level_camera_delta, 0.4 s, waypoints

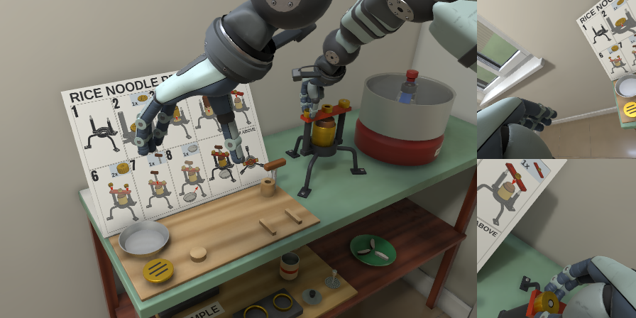R 173 401 885, 0 100 0, -16 0 99, 20, tips 12 23 104, 20 55 105, 5 56 105, -8 36 47. L -44 228 401, 0 100 0, 95 0 -32, 81, tips 13 10 103, 18 -89 104, 3 -89 105, -11 -90 102. Base. Camera 582, 1 52 86, 100 -2 0

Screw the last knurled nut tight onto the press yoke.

R501500501500554500485t505525491i498488496m500491497r500499501 L500500500500500500500 B500500500
